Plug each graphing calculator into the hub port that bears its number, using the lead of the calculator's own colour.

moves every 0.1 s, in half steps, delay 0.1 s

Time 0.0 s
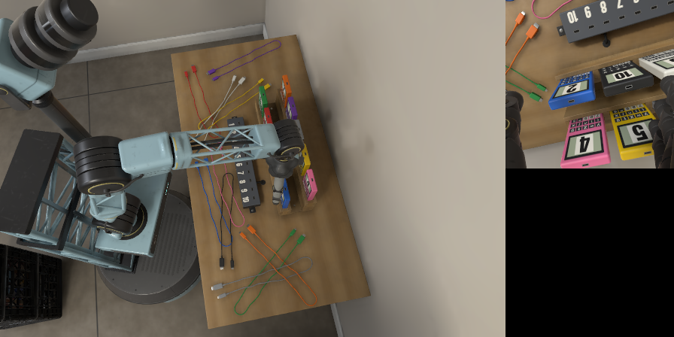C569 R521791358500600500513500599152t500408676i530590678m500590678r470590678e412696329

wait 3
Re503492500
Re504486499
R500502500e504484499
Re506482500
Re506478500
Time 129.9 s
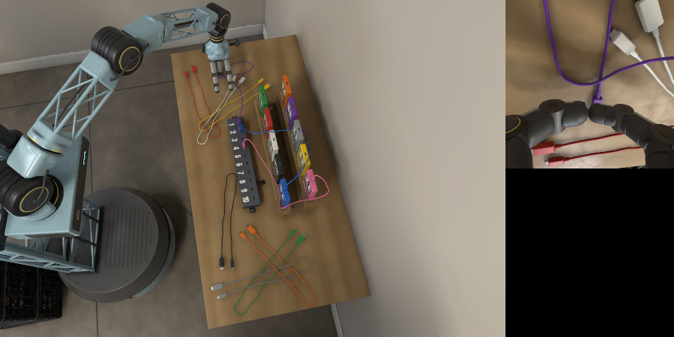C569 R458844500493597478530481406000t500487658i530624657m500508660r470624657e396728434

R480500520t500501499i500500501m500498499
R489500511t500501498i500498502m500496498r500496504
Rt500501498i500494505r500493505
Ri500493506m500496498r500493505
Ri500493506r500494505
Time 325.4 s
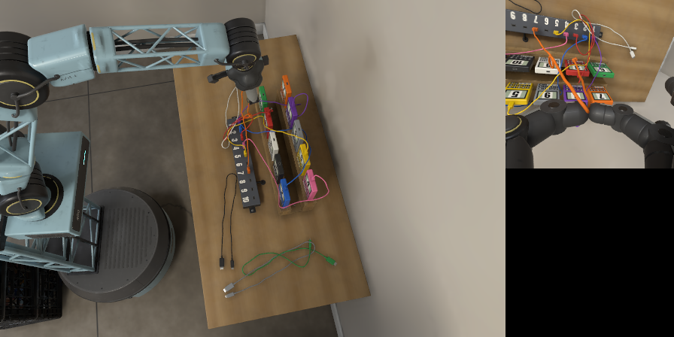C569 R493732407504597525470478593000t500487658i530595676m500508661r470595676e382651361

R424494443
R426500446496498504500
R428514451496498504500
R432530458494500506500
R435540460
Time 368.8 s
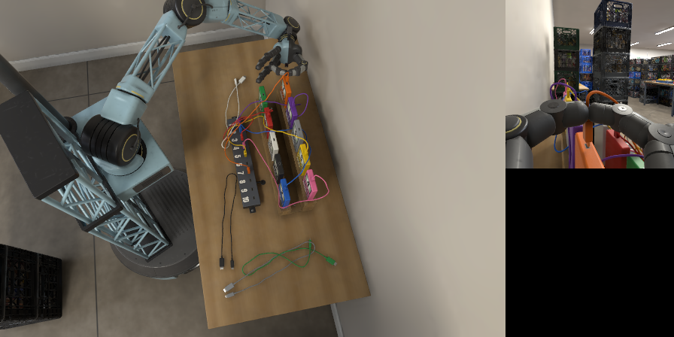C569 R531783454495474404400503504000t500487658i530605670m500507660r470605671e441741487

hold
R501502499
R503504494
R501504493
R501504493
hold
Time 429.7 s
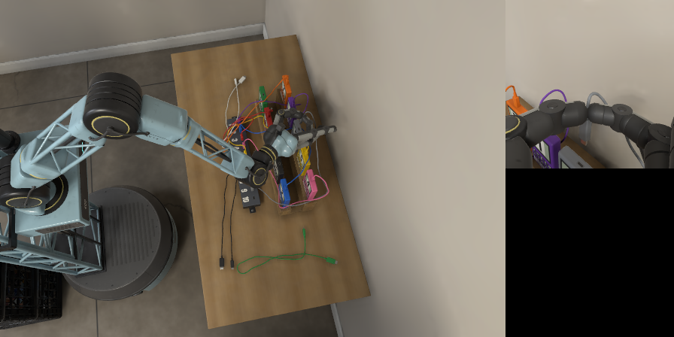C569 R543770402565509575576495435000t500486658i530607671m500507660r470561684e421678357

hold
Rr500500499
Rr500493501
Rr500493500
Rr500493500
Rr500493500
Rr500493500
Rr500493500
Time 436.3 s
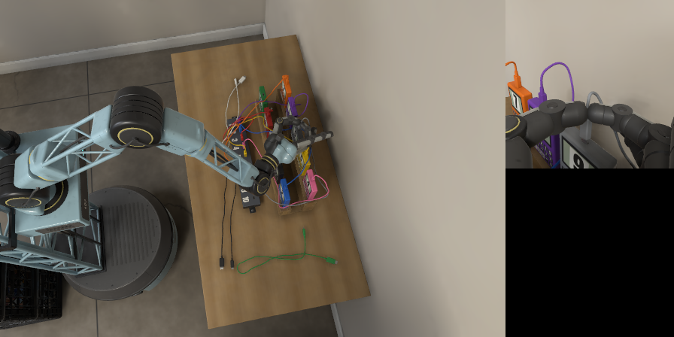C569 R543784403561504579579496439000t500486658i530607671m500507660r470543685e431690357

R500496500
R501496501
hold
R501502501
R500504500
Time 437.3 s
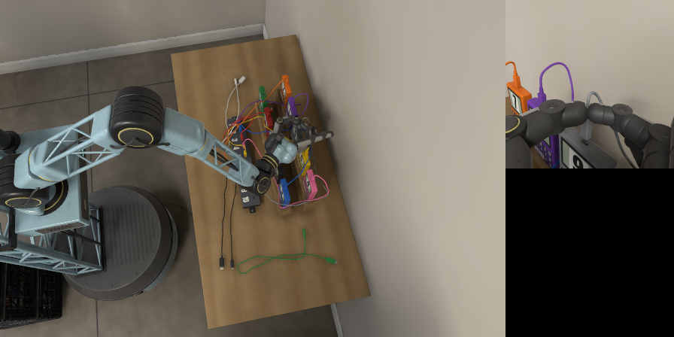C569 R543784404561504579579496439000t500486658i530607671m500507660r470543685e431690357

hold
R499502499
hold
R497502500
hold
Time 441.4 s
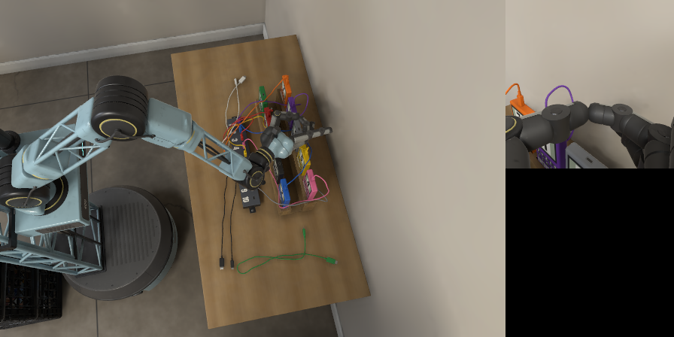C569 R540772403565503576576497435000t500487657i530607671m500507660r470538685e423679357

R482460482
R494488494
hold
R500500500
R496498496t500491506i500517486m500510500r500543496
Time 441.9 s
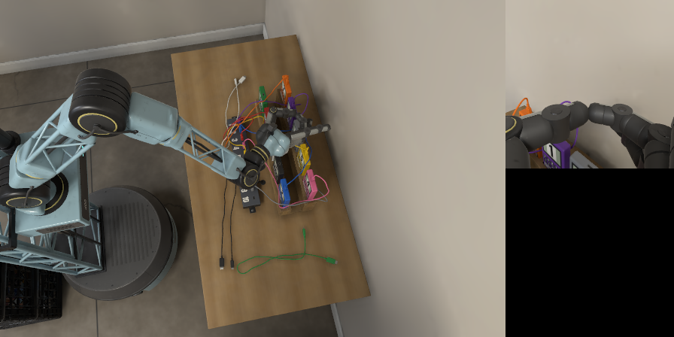C569 R536763400565504576576497435000t500487657i530607671m500507660r470538685e416672356

R487494479t500470513i500515488m500509499r500582476
R476488459494502497500t500473507i500515488m500510500r500577471
R476486445475506486500t500484497
R482492445452512475500t500497491
R493500453436512467500t500504494
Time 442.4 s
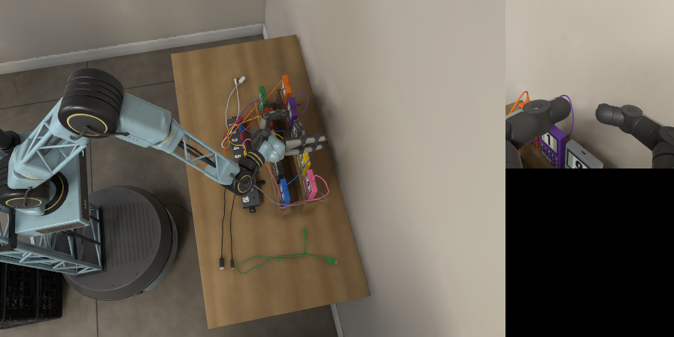C569 R532760392567506574574488433029t500465664i530622660m500517660r470620661e412668354

R500500460428510467500t500508498r500501499
R507502465424506469500t500508500e451468541
R508502466422502473500t500507500e455474542
R508502466422498479500t500506500e458478537
R510498462424496483500t500505500
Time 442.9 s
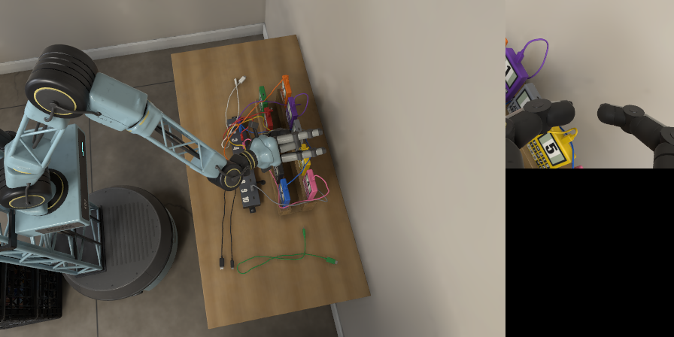C569 R532761380577529556558430457022t500473658i530625657m500518660r470624657e400659362

R510496459424490486500t500505500
R511496458424486489500t500501499i500499500m500497499r500499501
R514494455428484493500t500501499i500500499m500501500r500501500
R514494455429480497500t500502500i500501499m500501500e486498523
R514494452432476500500e496510541
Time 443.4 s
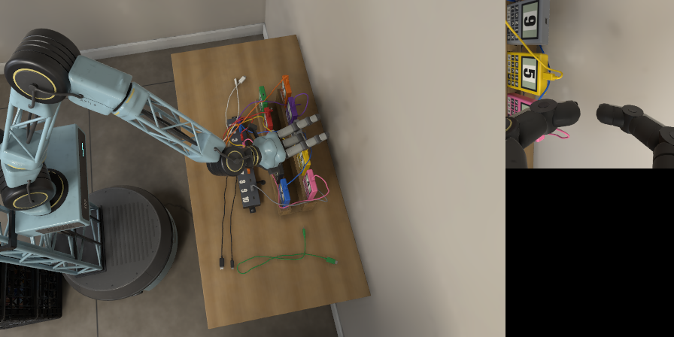C569 R535761368577553535549415520017t500477658i530623658m500517660r470625657e392655368

R514494452435472503500e504516547
R514492449438470506500e514528557
R516492442439466510500e521534555
R516496445442462513500e530536538
R517498443445460516500
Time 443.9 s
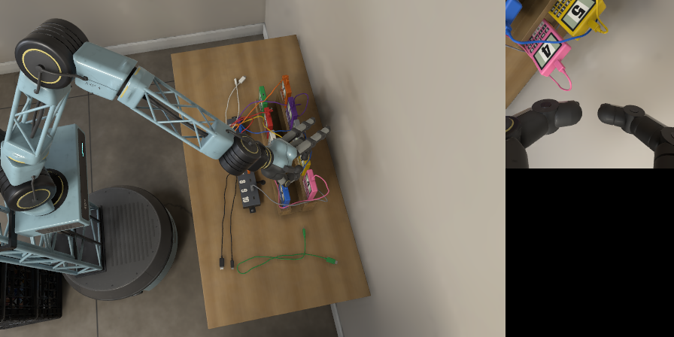C569 R539759354567572518536447577016t500479658i530625657m500519660r470624658e394661380

R517502443449456517500
R516508448452452520500
R516514448456448521500
R514520452460446523500
R513526453466444523500
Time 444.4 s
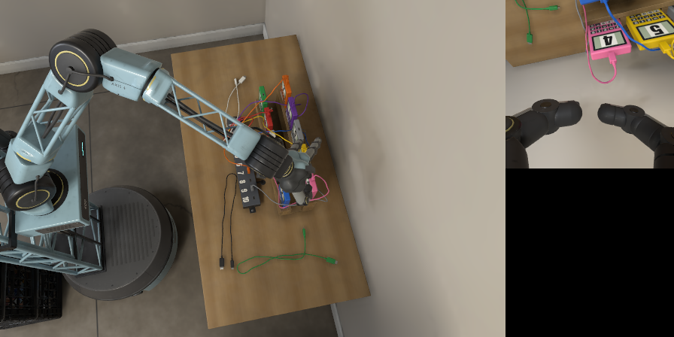C569 R542760339549587505500495600016t500479658i530625657m500519660r470624658e407671382

R513532456472442523500
R513540456479440524500
R514548460484438524500
R513558462489436523500
R510566465493436521500
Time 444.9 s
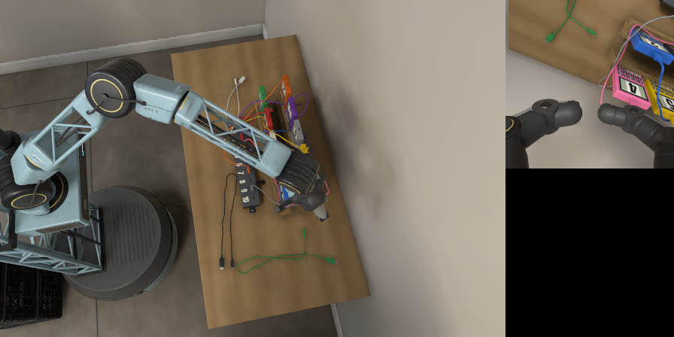C569 R545770328526596502445513583016t500479658i530625657m500519660r470624658e423683371

R510576467497436520500
R510586470501436518500
R510596473504440516500
R507602476507446513500e548576435
R506610480510454510500
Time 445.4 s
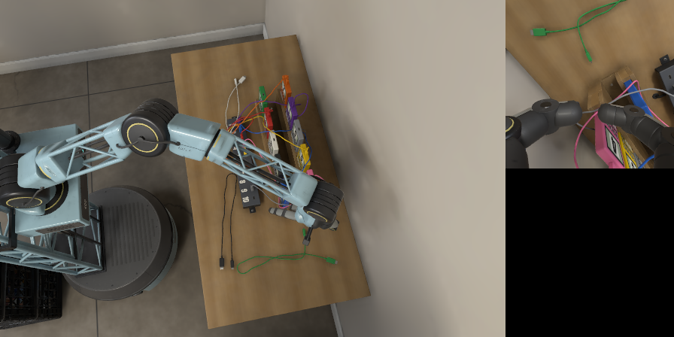C569 R548792319504600508407501536016t500480658i530625657m500519660r470624658e438702355

R504614482510464507500
R503618486506480503500
R503616492503494500500
R501602496
R500586497
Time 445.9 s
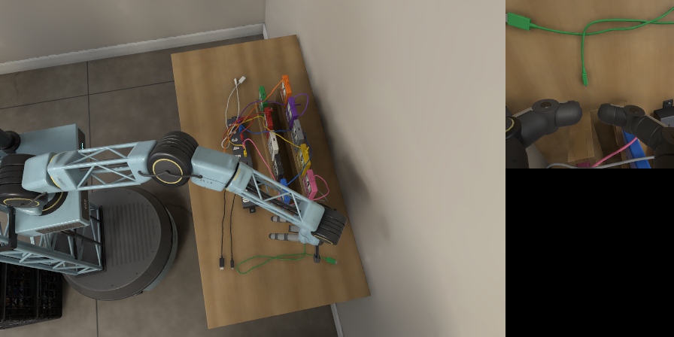C569 R548823315495599514401494508016t500480658i530625657m500519660r470624658e448723344

R499562499
R499542499
R500520500
R500508500
hold
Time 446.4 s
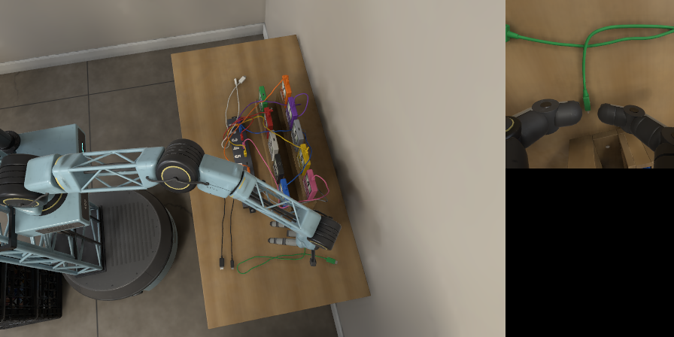C569 R549839315495599514401494509016t500480658i530625657m500519660r470624658e450732343

hold
R500508500500490500500
R503518500500480500500
R503526500500476500500
R503526500500478500500
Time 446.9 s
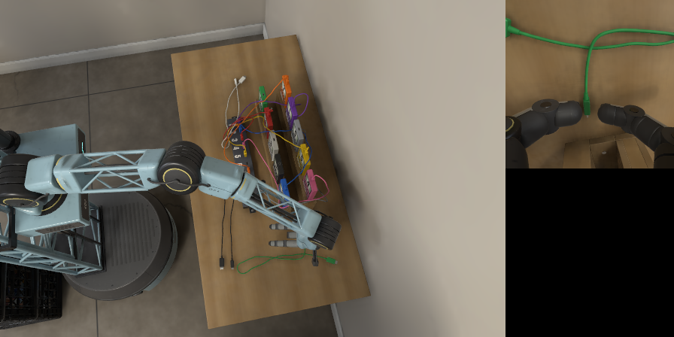C569 R549842315494599513400494499016t500480658i530625657m500519660r470624658e450734343

R500528500500486500500
R501530499
R500528500
R500522500e500508492
R500512500e501504493
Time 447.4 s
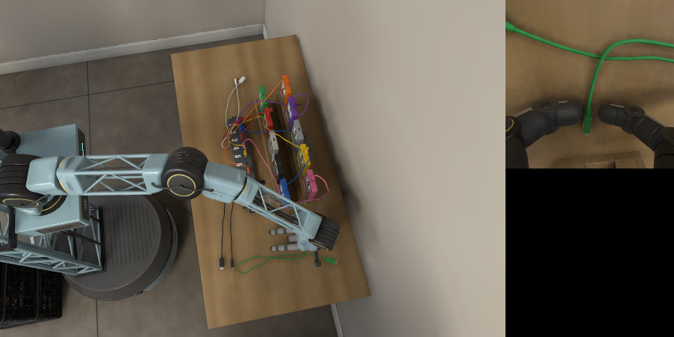C569 R549850315492599512401494490016t500480658i530625657m500519660r470624658e452741341

R500506500
hold
R499506501t500498501
R497506500
hold
Rt500499502m500498500
Rt500503501m500495500
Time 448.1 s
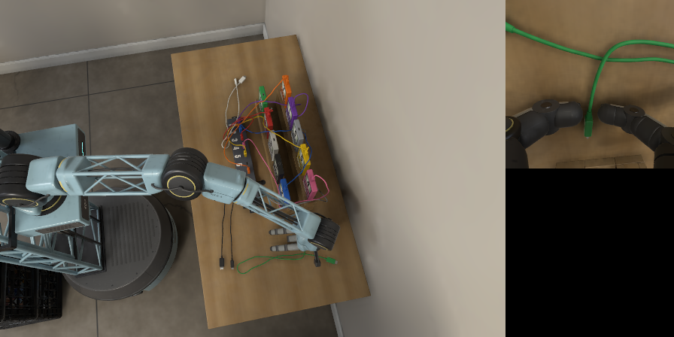C569 R549850315493599512401495490015t500480657i530625657m500519660r470624658e452741341

R496504501
Rt500503501m500495500
Rt500503501m500495500
Rm500495500
Rt500503501m500495500
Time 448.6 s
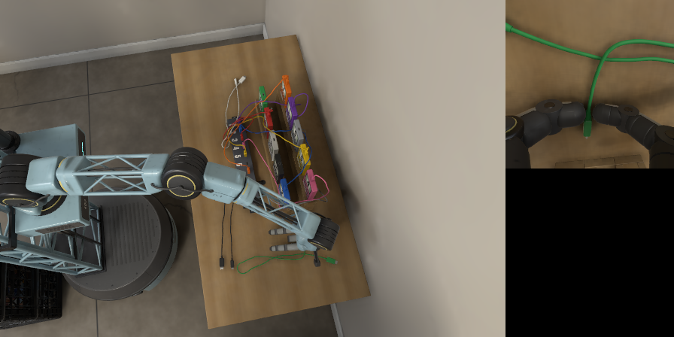C569 R549850315493599512401494491006t500484657i530625657m500512660r470624658e452741341

Rt500503501m500496500
R497506500t500499501m500499500
Rt500501500i500498502m500496498r500499500
R497504500t500502499i500494505m500494497r500497503
R497498500500500503500i500493506r500496503
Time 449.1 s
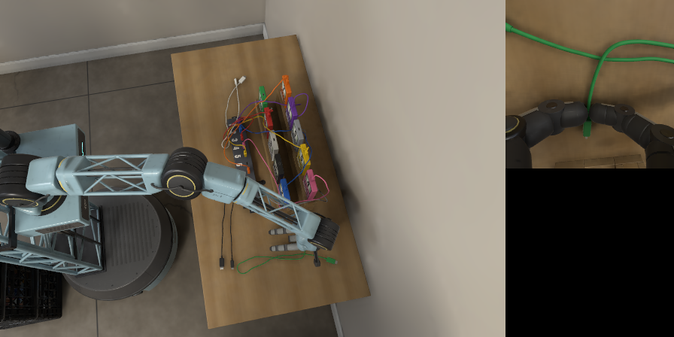C569 R549850315493599512401494491000t500485657i530624657m500509660r470622660e452741341

R499490501500500506500i500494505r500497502
R503480500500500508500i500493505r500497502
R504474499499498513500i500494505r500493505
R503474497499498516500t500503499i500493505m500495497r500492506
R501478499500498514500i500492505m500494497r500492505
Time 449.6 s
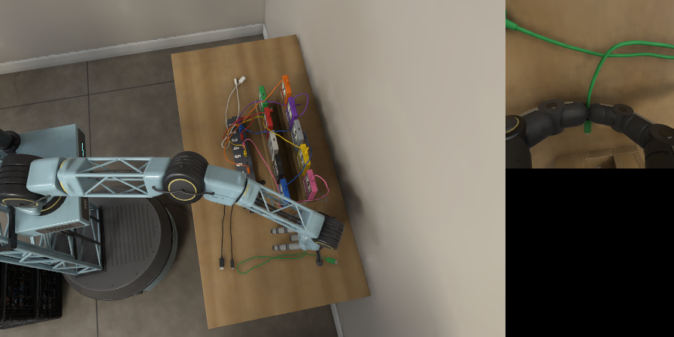C569 R549847315487598511401488490000t500485657i530615665m500508660r470616664e452745338

R500486500500500508500t500504499i500495503m500494497r500492505
Rt500504498i500494504m500493496r500492505
Rt500505498i500493504m500492496r500492505
Rt500504498m500494497r500492504
R499496499t500502499i500498501m500496498r500496502
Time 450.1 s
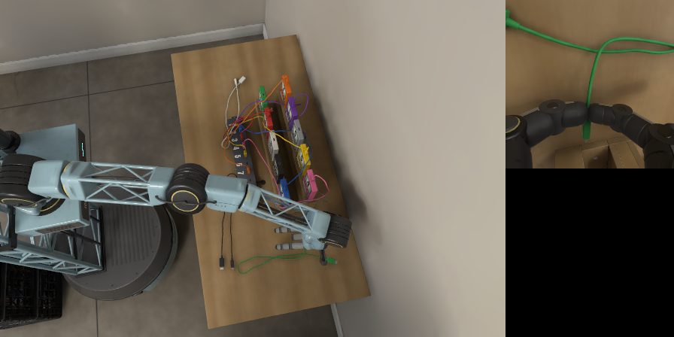C569 R549844315480597511402481490000t500486658i530605672m500507660r470603672e453753333

R499476496i500499500r500500499
R499458487497508500500t500503499i500501499r500504498
R496464465486534500500i500502499
R493482442477562497500r500503498
R492496424477576494500t500503498i500499500m500495497r500499500
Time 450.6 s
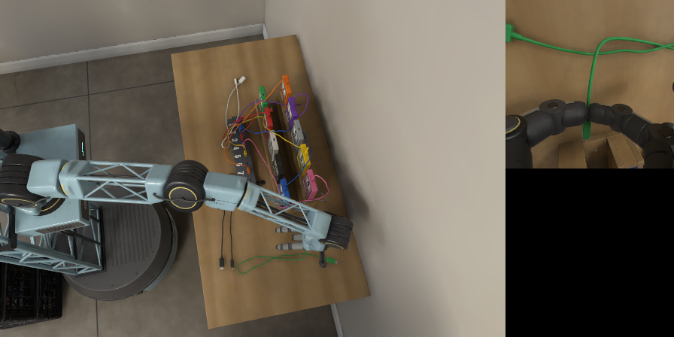C569 R549837311482598509402481501000t500486658i530602673m500507660r470602673e452747334

R489502412484578493500t500504498i500497501m500494496r500497502
R489506407489576492500i500496502m500493496r500495503
R490506408493576490500t500505497i500495502m500492495r500495503
R490502417501574490500i500495502m500491495r500495502
R492504426513570490500i500496502
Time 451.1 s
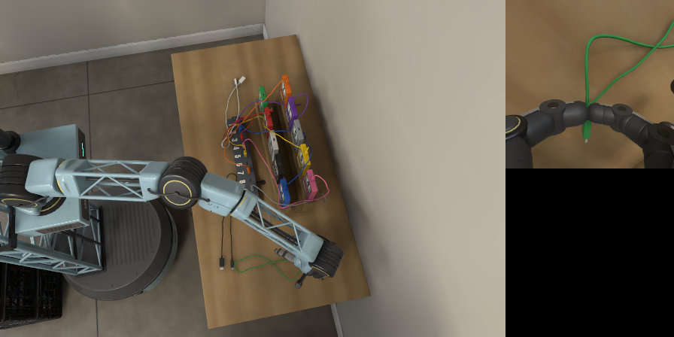C569 R546838288493600506428491568000t500486658i530599674m500507660r470599675e451738333

R493508445520558492500
R496510462521542496500t500506497
R499516479516524499500
R500524489508510497500
R499530496t500505497i500499500m500492495r500499500
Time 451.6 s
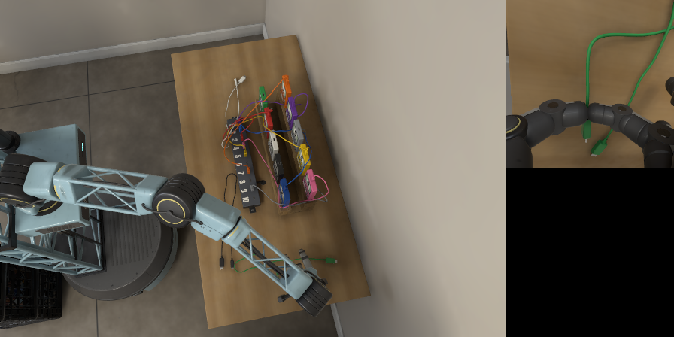C569 R545840274505598522466481592000t500487658i530595676m500507660r470595676e449738320

R499534499t500503498m500495497
R500530500i500504498r500504498
R500520500i500507497r500507497
R499512501i500508497r500508497
R499510501i500506497r500506497
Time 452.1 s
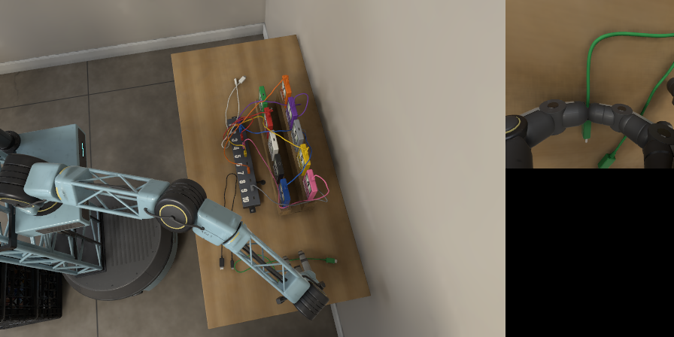C569 R545848274506597523467480592000t500486658i530598675m500507660r470598674e450742318

R500506500
hold
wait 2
Rt500502499i500501500m500497498r500501500
Rt500501500i500501500m500499500
Rt500499500i500499500m500501500r500499500
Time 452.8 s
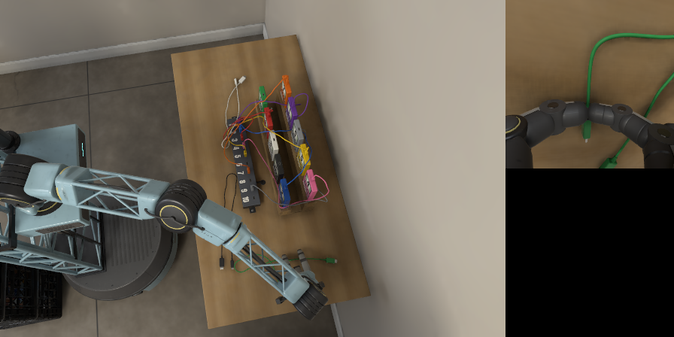C569 R545849274506597523467480592000t500486658i530604672m500507660r470604671e450743318

hold
Rt500499500m500501500
Rt500496500i500511494m500506500r500511494
Rt500492500i500516490m500509499r500516490
Rt500490500i500515490m500512500r500516489
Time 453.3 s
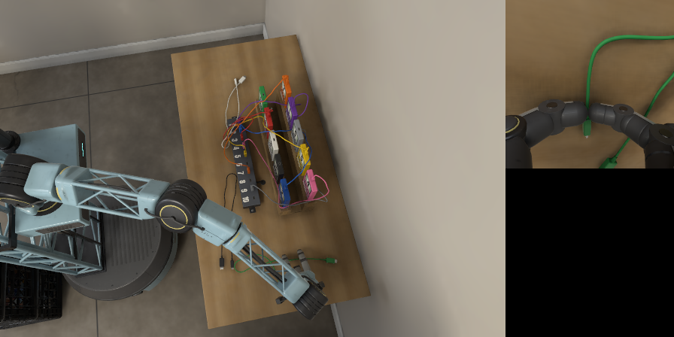C569 R545849274506597523467480592001t500485658i530606670m500509661r470606670e450743318

Rt500488501i500510492m500512500r500510492
Rt500485500i500506494m500512500r500507495
Rt500484501i500504496m500509500
Rt500486501m500505500r500502498
Rt500489502
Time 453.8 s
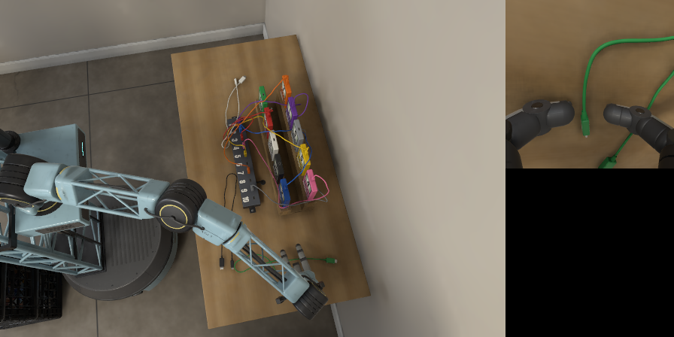C569 R545849274506597523467481592034t500469657i530623658m500526660r470624657e450743318

Rr500502498
Rt500495502r500504496
hold
Rt500498502
Rt500499502
Rt500500502
Rt500500502
Rt500501502
Rt500501502
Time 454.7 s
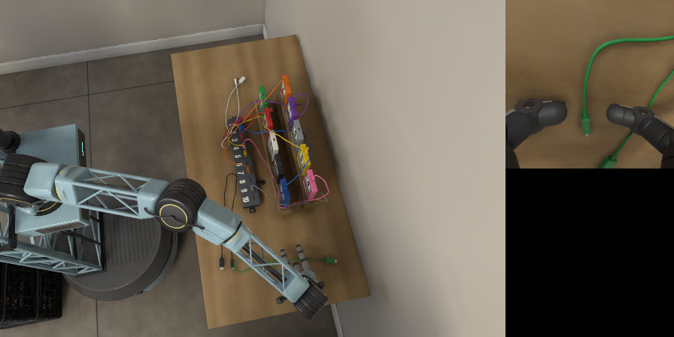C569 R545848273507597522467481592041t500464658i530624657m500528660r470622660e450743319

Rt500501502
Rt500502501
hold
Rt500502501
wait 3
Rt500501500
R499504504
R500500503
R499496501
R499490499
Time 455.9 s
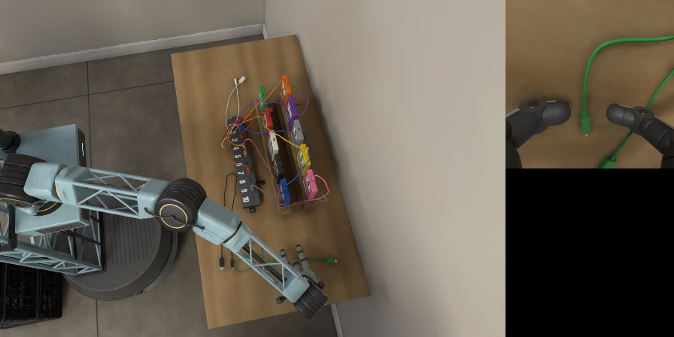C569 R545848274506597522467481592038t500467658i530624657m500528660r470622660e450743319

R500482500
R500474500t500501500
R500468500t500502500
R500466500
R499472501e497478494
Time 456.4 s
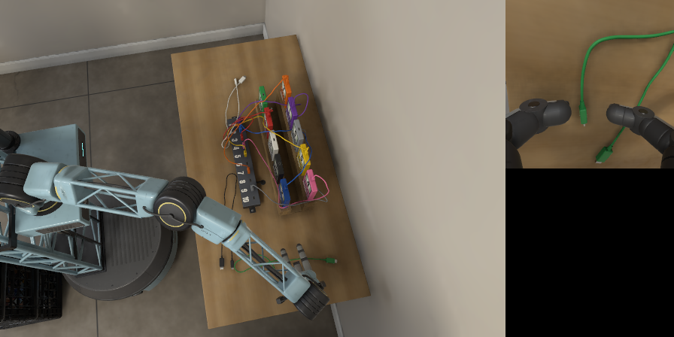C569 R545842274506597523467481592037t500468658i530624657m500528660r470622660e449738319

R499484501e500488494
hold
hold
hold
R503476503499500501500t500502500m500498500r500503497
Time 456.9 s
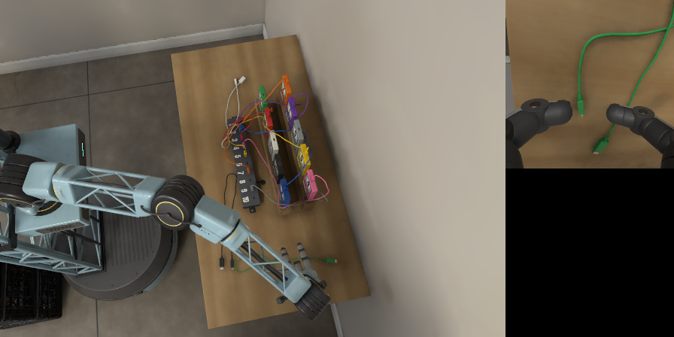C569 R545839274506597523467480592036t500469658i530624657m500528660r470622660e449736319

R507456507493500501500t500505500m500495500
R517460520479498501500t500508499m500495500
R528480534465498504500t500504499m500495500
R548494554467506501500t500503500m500495500
R562498568479518496500t500502500m500495500
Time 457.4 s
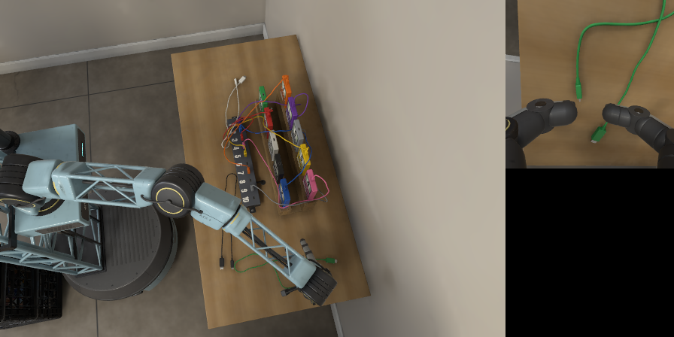C569 R550832279504600506467496594024t500475658i530624657m500523660r470621660e450735333

R564502566492538492500t500503500
R559504562503552489500t500504500
R544516544510552490500t500501499i500499501m500497499r500503497
R528526525513542493500i500501500m500500499r500504496
R514536511510522496500t500501499m500501500r500503497
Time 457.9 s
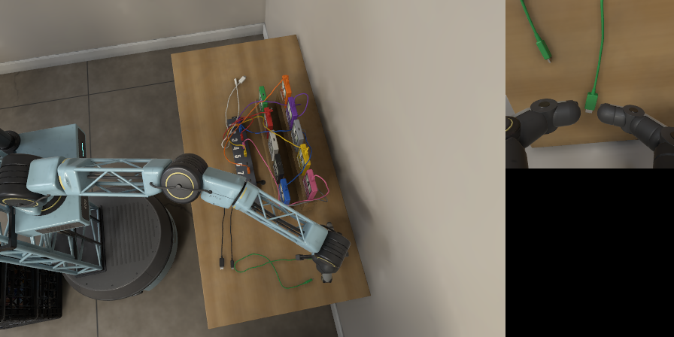C569 R564833293511599501501499600017t500478658i530624657m500518660r470621661e452742337

R506534506
R500522503501500499500r500503497
R500506500t500501500r500503497
R500498500r500503497
Rr500503497
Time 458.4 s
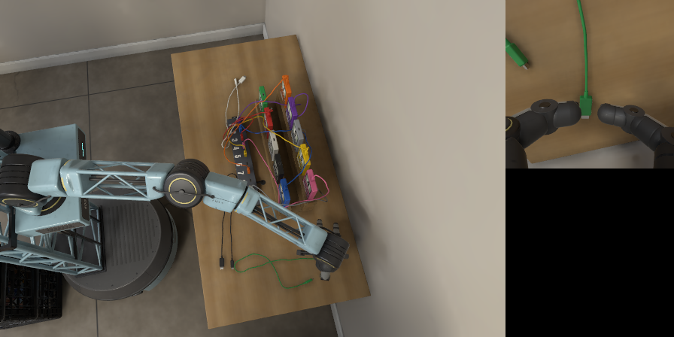C569 R566839295513599504511494599017t500479658i530625657m500519660r470619662e452747336

R500504500r500503497
R500518500r500503497
R499536499
R499542499501498499500r500505496
R500536500r500506495
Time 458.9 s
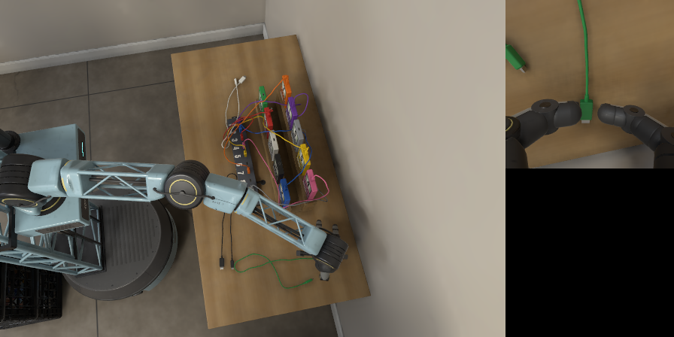C569 R566843295513599504511494599016t500479658i530625657m500519660r470616665e452749335

R500526500500500500500r500505496
R500520500r500505496
R500514500r500505496
R500508500r500505496
Rt500500501
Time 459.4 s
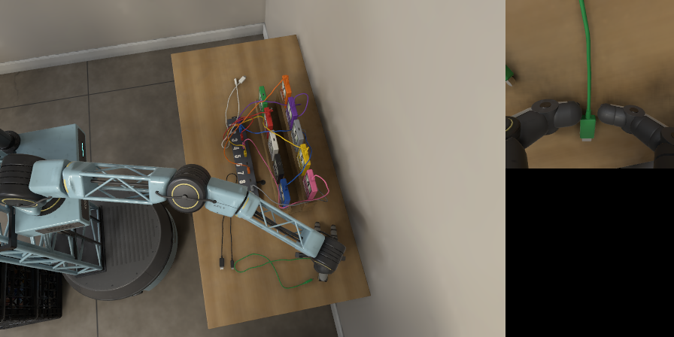C569 R566850295514599505510494599016t500479657i530625657m500519660r470622660e453754334

R499506501
Rt500499502r500502498
hold
Rt500500502m500498500r500502498
R497506503t500504501m500495500
R496506504
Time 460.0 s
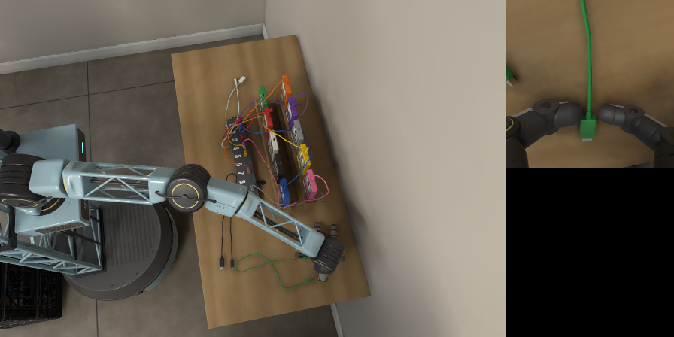C569 R566850295514599504510494599014t500480657i530625657m500518660r470623659e453754334

Rm500495500
Rt500503501m500495500
Rm500495500
Rt500503501m500495500
Rt500503501m500496500
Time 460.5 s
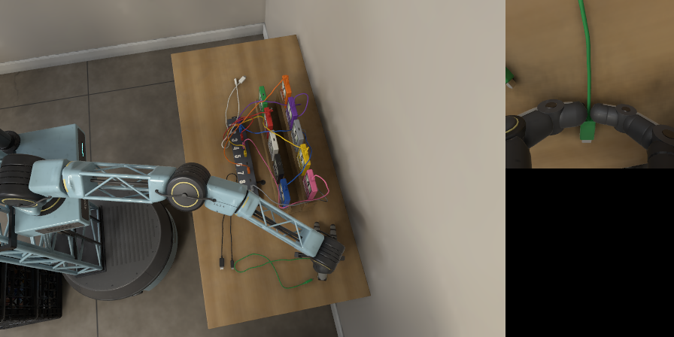C569 R565850295514599504510494599002t500485657i530625657m500510660r470622659e453753335

Rt500503501
Rt500499501m500499500
R500504503t500501499i500498502m500496498r500501499
R500498503t500502499i500495504m500494497r500498501
R499492501504500499500i500494505r500497503e500484492
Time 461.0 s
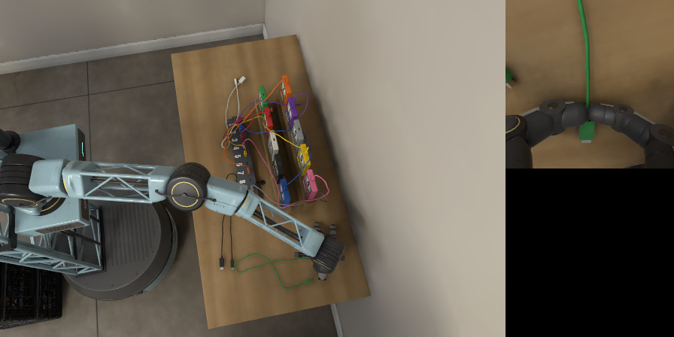C569 R565850295514599505510494599000t500487657i530624658m500508660r470621660e453753335

R500482500510498499500i500494505r500497502
R500474497513498499500i500492506r500498501
R500472497516498499500t500502499i500492506m500496498r500496503
R500474500516498499500i500493505r500492505
R500484497i500494504r500492505
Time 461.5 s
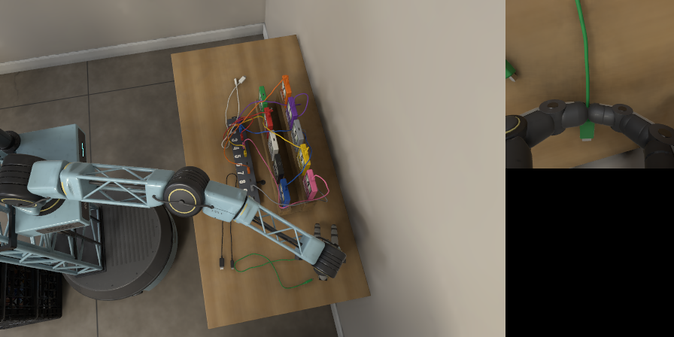C569 R565845295515598515509484598000t500486657i530613667m500507660r470615665e452749330

hold
R500500503503500500500i500497502r500495503
Ri500497501
R499500499i500498501
Ri500498501
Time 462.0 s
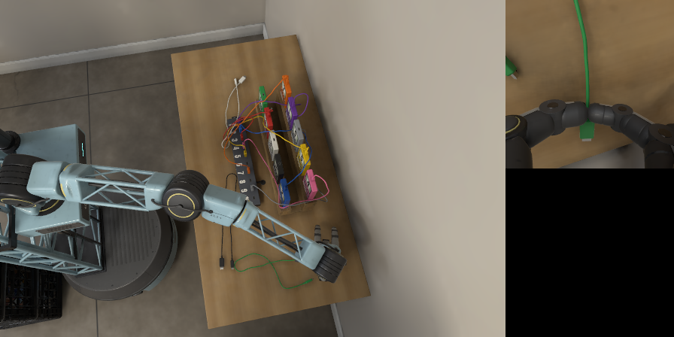C569 R565843295515597518508481598000t500486657i530606670m500507660r470605671e452749327

Ri500506496r500506496
hold
Ri500506496r500506496
Ri500506496r500506496
Ri500506496r500506496
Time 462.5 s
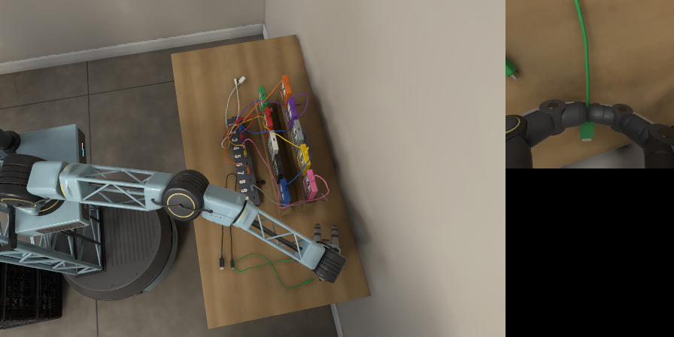C569 R565843295515597518508481598000t500486657i530613666m500507660r470612666e452749327

Ri500506496r500506496
Ri500506496r500506496
hold
hold
hold
R487478496
